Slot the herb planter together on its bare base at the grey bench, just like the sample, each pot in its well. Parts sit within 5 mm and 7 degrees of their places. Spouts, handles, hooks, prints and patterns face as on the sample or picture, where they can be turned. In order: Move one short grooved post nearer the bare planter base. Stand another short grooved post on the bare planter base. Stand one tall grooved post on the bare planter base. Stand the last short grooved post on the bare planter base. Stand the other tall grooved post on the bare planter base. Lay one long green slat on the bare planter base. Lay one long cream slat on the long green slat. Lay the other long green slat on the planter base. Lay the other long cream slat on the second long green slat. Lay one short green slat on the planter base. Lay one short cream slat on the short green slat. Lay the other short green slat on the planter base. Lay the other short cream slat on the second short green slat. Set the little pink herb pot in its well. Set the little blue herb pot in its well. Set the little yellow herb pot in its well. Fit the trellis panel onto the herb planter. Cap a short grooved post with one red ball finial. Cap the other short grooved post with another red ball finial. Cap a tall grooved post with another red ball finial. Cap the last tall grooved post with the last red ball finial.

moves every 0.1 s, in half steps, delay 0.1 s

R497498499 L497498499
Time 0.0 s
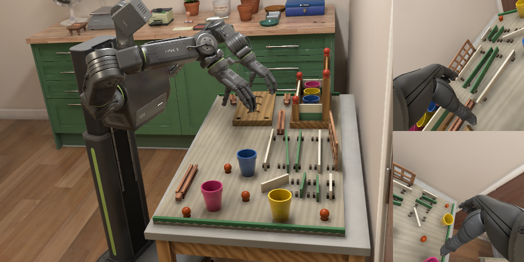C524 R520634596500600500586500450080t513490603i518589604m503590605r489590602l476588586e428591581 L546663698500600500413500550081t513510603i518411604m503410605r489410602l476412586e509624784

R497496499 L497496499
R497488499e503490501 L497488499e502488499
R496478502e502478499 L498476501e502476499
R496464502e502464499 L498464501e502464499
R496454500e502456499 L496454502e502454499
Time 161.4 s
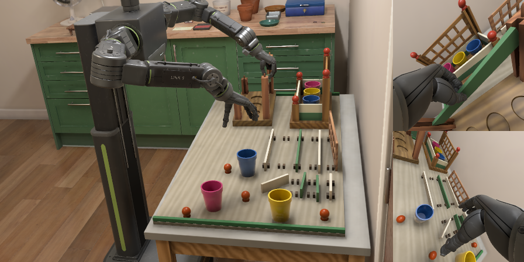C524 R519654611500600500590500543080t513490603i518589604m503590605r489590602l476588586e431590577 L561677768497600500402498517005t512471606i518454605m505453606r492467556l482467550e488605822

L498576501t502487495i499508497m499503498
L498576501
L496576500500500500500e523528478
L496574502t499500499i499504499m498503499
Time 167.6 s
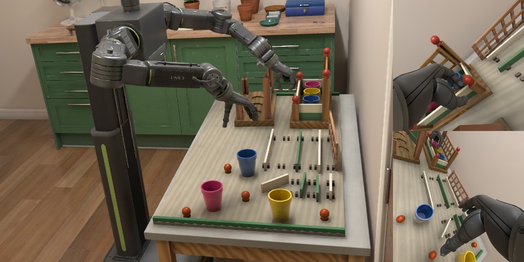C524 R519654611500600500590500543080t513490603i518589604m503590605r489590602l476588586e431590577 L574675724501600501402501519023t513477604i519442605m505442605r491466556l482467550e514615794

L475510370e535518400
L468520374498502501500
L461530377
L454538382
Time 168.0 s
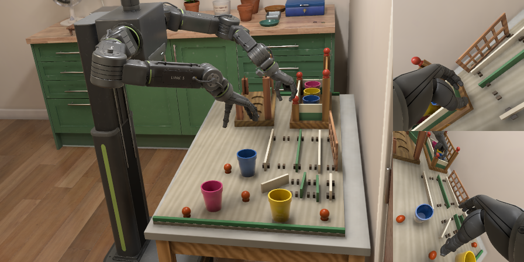C524 R519654611500600500590500543080t513490603i518589604m503590605r489590602l476588586e431590577 L569677697500600500402500520024t513479604i519442605m505442605r491466556l482467550e521620771

L449550389497502499500e500538401
L443562401
L438576414498504501500
L432586430
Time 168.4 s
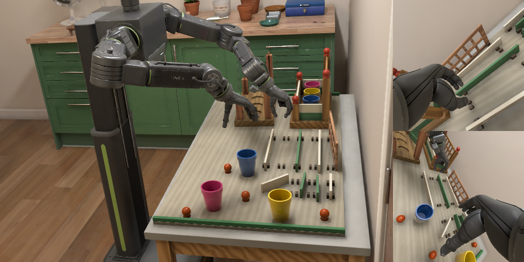C524 R519654611500600500590500543080t513490603i518589604m503590605r489590602l476588586e431590577 L560687678500600500402500521024t513479604i519442605m505442605r491466556l482467550e520628754

L438582447
L448568464
L465544481
L481522493
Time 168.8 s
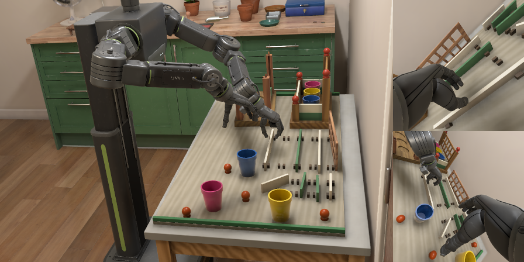C524 R519654611500600500590500543080t513490603i518589604m503590605r489590602l476588586e431590577 L550701668500600500403500522024t513479604i519442605m505442605r491466556l482467550e515636746

hold
hold
hold
hold
hold
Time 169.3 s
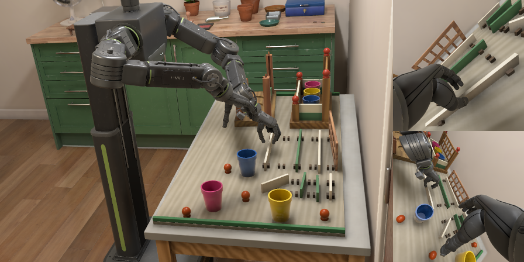C524 R519654611500600500590500543080t513490603i518589604m503590605r489590602l476588586e431590577 L548703668500600500403500522024t513479604i519442605m505442605r491466556l482467550e515637746

hold
L500500504
hold
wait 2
L508478507e511482504
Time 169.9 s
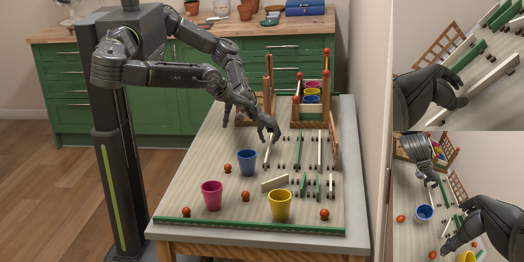C524 R519654611500600500590500543080t513490603i518589604m503590605r489590602l476588586e431590577 L549703668500600500403500522024t513479604i519442605m505442605r491466556l482467550e515637746

L521456517
L538428529
L548412542
L555404556500498500500
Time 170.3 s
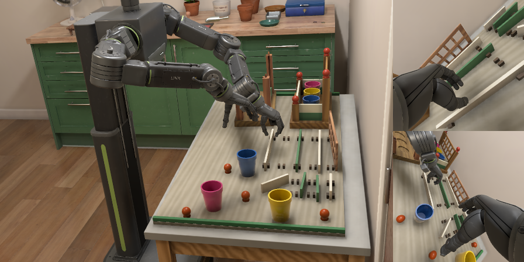C524 R519654611500600501590500543080t513490603i518589604m503590605r489590602l476588586e431590577 L553694671500600499403500522024t513479604i519442605m505442605r491466556l482467550e518633749

L556406569e525446563
L551416582500498500500e518446573
L548426594500498500500
L542438606
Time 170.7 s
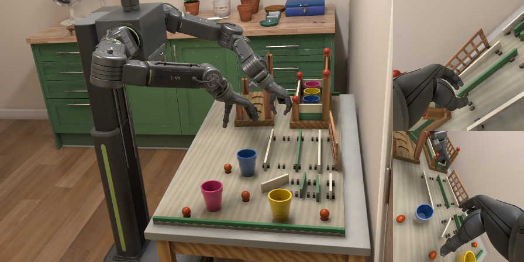C524 R519654611500600501590500543080t513490603i518589604m503590605r489590602l476588586e431590577 L563679683500600499402500521024t513479604i519442605m505442605r491466556l482467550e522623760

L539448612
L533458619500498500500
L529468623e478468594
L521478627
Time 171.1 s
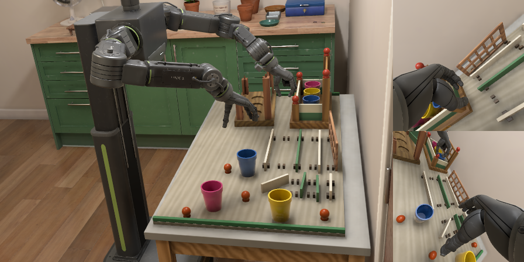C524 R519654611500600501590500543080t513490603i518589604m503590605r489590602l476588586e431590577 L571669706500600499402500520024t513479604i519442605m505442605r491466556l482467550e520616782

L518484628503498501500
L511492629
L505500630500496500500
L498510629500498500500
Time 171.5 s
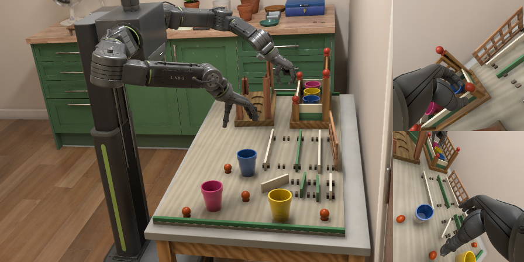C524 R519654611500600500590500543080t513490603i518589604m503590605r489590602l476588586e431590577 L574667728500600500402500519024t513479604i519442605m505442605r491466556l482467550e512612798

L492518630500498500500e442482575
L483526625e440480570
L472534621500498500500
L459542612
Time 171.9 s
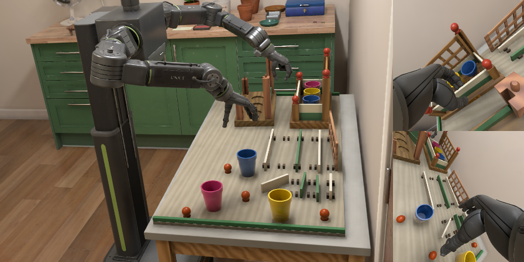C524 R519654611500600500590500543080t513490603i518589604m503590605r489590602l476588586e431590577 L572671748500600500402500518024t513479604i519442605m505442605r491466556l482467550e504609809

L450548602501498502500
L453544579
L461536558500498500500
L475522531
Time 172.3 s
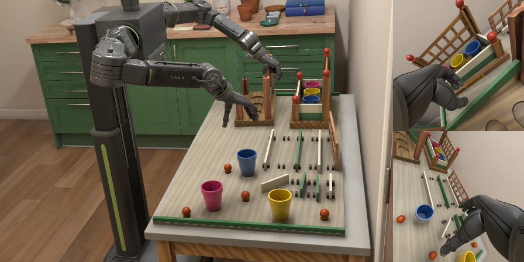C524 R519654611500600500590500543080t513490603i518589604m503590605r489590602l476588586e431590577 L564679765500600499402500517024t513479604i519442605m505442605r491466556l482467550e492607819

hold
hold
hold
hold
hold
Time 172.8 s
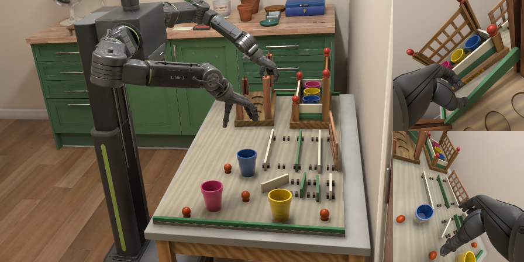C524 R519654611500600500590500543080t513490603i518589604m503590605r489590602l476588586e431590577 L562681768500600499401500517024t513479604i519442605m505442605r491466556l482467550e489607821

hold
L499498498
hold
hold
L497500499
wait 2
L497502495494500501500t500497500i500501500m500501500
L496508486486500502500t501487497i500506499m500506498r500500498l500500499
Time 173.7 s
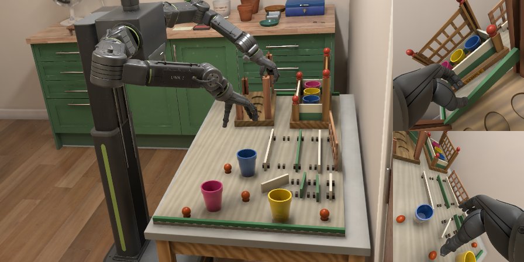C524 R519654611500600500590500543080t513490603i518589604m503590605r489590602l476588586e431590577 L562681768500600499401500517024t513479604i519442605m505442605r491466556l482467550e489607821

L494516478478502504500t500497500i500501500m500502500r500500499l501500500
L494522472471502505500t501487497i499506499m500507498r500500498l500500499
L495528474475502503500t499506502i500499501m500499501r500500501l500500501
L495534476481500502500m500498501
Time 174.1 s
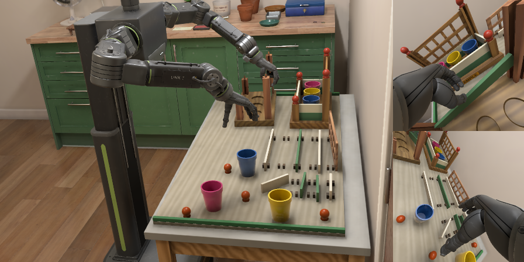C524 R519654611500600500590500543080t513490603i518589604m503590605r489590602l476588586e431590577 L562684763497599486402500518009t513469603i519447605m505448604r491466554l482467549e490609820

L497534484
L495532489
hold
L497508497
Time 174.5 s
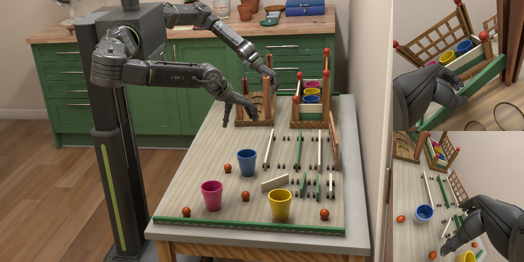C524 R519654611500600500590500543080t513490603i518589604m503590605r489590602l476588586e431590577 L561690760497598480402500518019t512477605i519445606m505445605r491466556l482467550e491611819

hold
hold
Lt501492500i498510499m498510500
hold
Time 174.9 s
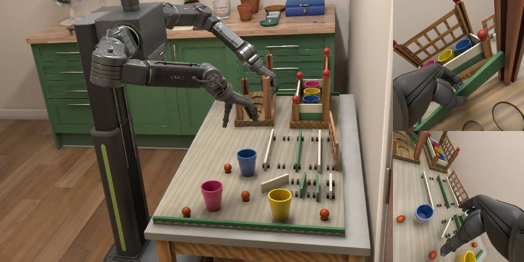C524 R519654611500600500590500543080t513490603i518589604m503590605r489590602l476588586e431590577 L561691760497598480402500518017t512476605i519447606m505446606r491466556l482467550e491612818

Li498510499
hold
Lt500496498i500506498m500502499
Lt501493498i500508497m500503499
Lt501491497i500510495m500504498
Lt501490497m500505498
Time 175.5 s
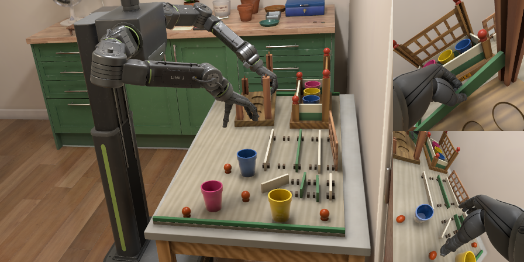C524 R519654611500600500590500543080t513490603i518589604m503590605r489590602l476588586e431590577 L561691760497598480402500518004t513471605i518455605m503454606r491466556l482467550e491612818

Lt501488496i499510495
Lt501486495i498511494
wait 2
L498496501498500501500
L498494501496500502500
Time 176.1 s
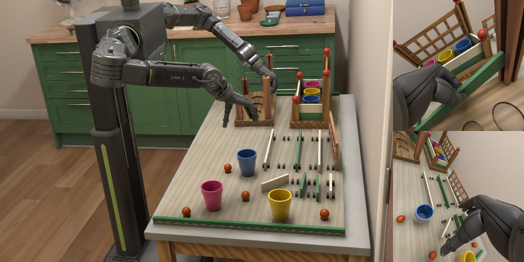C524 R519654611500600500590500543080t513490603i518589604m503590605r489590602l476588586e431590577 L561691760497598480402500518003t513471605i517455604m503454605r491466556l482467550e491612818

L498490501494500501500
L496488502
L496486502496500500500
L496486502494500501500
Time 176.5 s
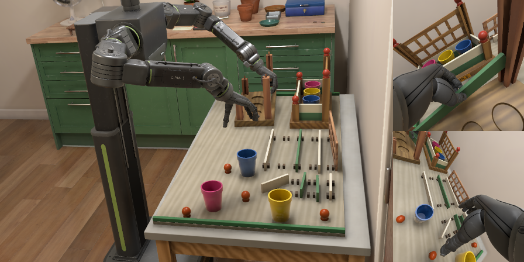C524 R520654611500600500590500543080t513490603i518589604m503590605r489590602l476588586e431590577 L561690760496597477402500517003t513471605i517455604m503454606r491466556l482467550e491611819

L496488502
hold
hold
hold
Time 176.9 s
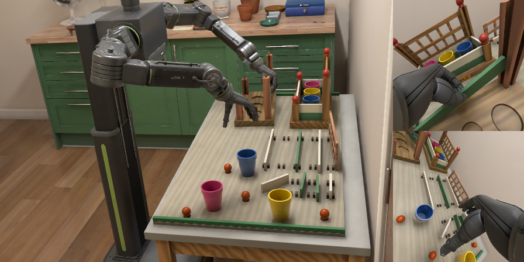C524 R519654611500600500590500543080t513490603i518589604m503590605r489590602l476588586e431590577 L561689760495597475402500517003t513471605i517455604m503454606r491466556l482467550e490611819

hold
Rr500499500
Ri501500500m501500500r500483501l501493503
Ri502500500r501456489l503469505
Rm502500500r502447464l506449488
Rr502465456l505455464
Rr501488466l505478461
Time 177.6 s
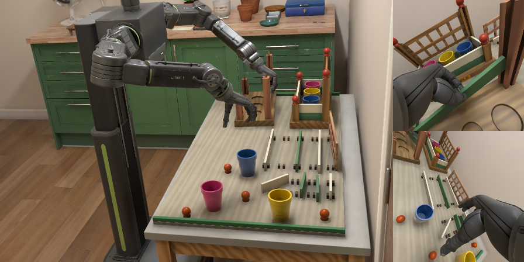C524 R519654611500600500590500543080t513490603i519589604m504590605r490546590l477555590e431590577 L561689760495597475402500517003t513471605i517455604m503454606r491466556l482467550e490611819

hold
Rr500500496
R497498503t500502501i500495501m500497500r500500498l500500498
R503492521500494500500t500508501i500489501m500492500r500500499l500500499
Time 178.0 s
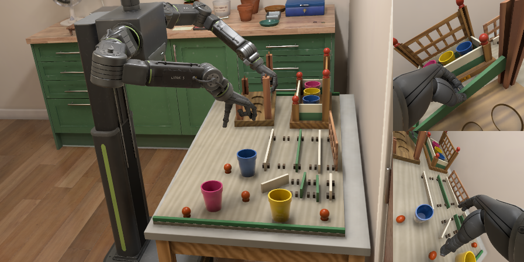C524 R519654611500600500590500543080t513489603i520589604m505590605r491534556l482533551e431590577 L561689760495597475402500517003t513471605i517455604m503454606r491466556l482467550e490611819

R509484544500488500500t500511501i500486501m500488500e530500504
R520476577499482498500t500512501i500488500m500488500
R527472600501476497500t500512500i500489500m500488500
R530474616501474497500t500512500i500489500m500488500
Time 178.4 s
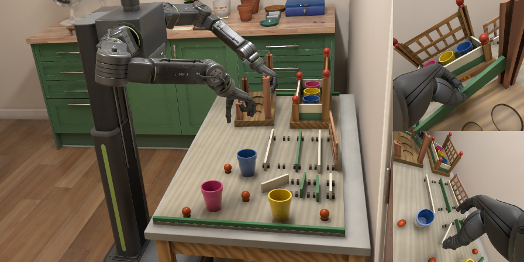C524 R521652618500600500588500548063t513500605i520574606m505578605r492534555l482533551e435590577 L561689760495597475402500517003t512471605i517455604m503454606r491466556l482467550e490611819

R530478623502472499500t500511500i500489500m500488500e592474528
R533482624502472499500t500511500i500488500m500488500e598474536
R533486624502470499500t500510500i500487500m500488500e602476545
R533490624501470497500t500510500i500488500m500488500
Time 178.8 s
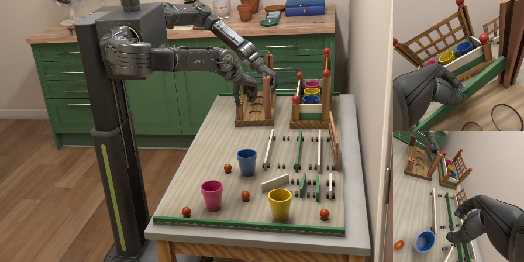C524 R529647642501600500577499564032t513515605i520559606m505561605r492534555l482533551e455584584 L561689760495597475402500517003t513471605i517455604m503454606r491466556l482467550e490611819

R531492624501472497500t500511500i500493500m500489500
R531496624501472497500t500510500i500496500m500494500
R533496624501472497500t500504500m500497500e593500572
R533498624502472499500t500503499i500498499m500498499e590504580
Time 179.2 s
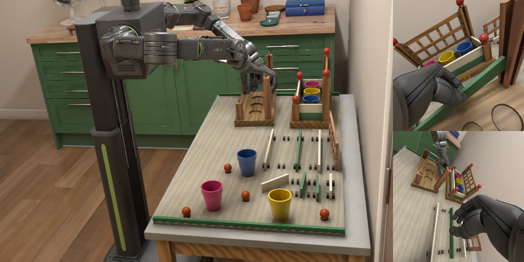C524 R534646661501600500566499575011t513526605i520549606m505550606r492534555l482533551e468583592 L561689760495597475402500517003t513471605i517455604m503454606r491466556l482467550e490610819

R533498624502472499500t500502500i500500499m500499500e586512586
R533500624503472497500t500502500e578520587
R533502624503472497500e572524593
R534504621503472497500e565530598
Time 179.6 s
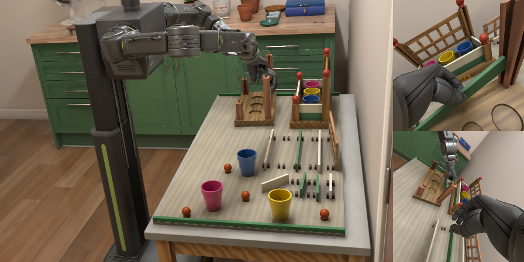C524 R541647684501600501551499586006t513529605i520548605m505549605r492534555l482533551e484584606 L561689760495597475402500517003t513471605i517455604m503454606r491466556l482467550e490610819

R534506621501472497500e560536605
R534508621501470497500e556544615
R534512621501472497500e547552621
R533518619504472498500e537554628
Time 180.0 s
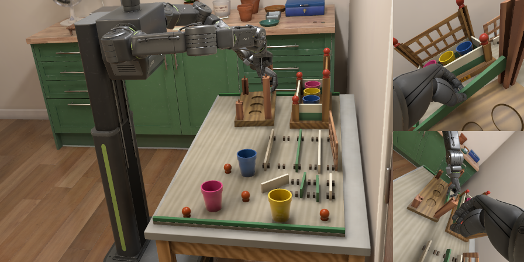C524 R549648708501600502533498594006t513530605i520549605m505549606r492534555l482533551e498592630 L561689760495597475402500517003t513471605i517455604m503454606r491466556l482467550e490610819

R530524612503474497500e525566630 Le505496497
R523528588503478497500e512562611
R515528561501486497500 L497494499
R507522530
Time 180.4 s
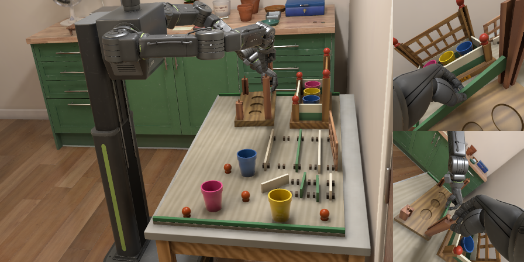C524 R554652726501600503519497598006t513530605i520549605m505549606r492534555l482533551e501600647 L561689760495597474402500517003t513471605i517455604m503454606r491466556l482467550e491610819

hold
hold
hold
hold
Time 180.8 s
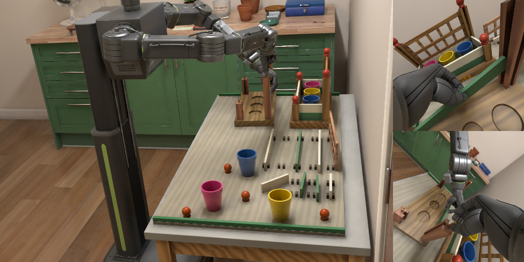C524 R555655730502600503516497599006t513530605i520549605m505549606r492534555l482533551e501603653 L561689760495597475402500517003t513471605i517455604m503454606r491466556l482467550e491610819

R497498497500498500500
hold
R495502498
R494508496
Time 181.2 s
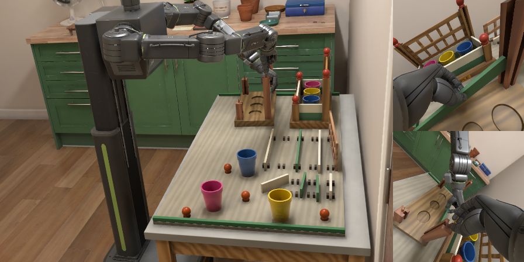C524 R555655730501600503516497599006t513530605i520549605m505549606r492534555l482533551e501603653 L561689760495597474402500517003t513471605i517455604m503454606r491466556l482467550e491610819

R491518495501500497500
R494526496
R495530498
R497528497
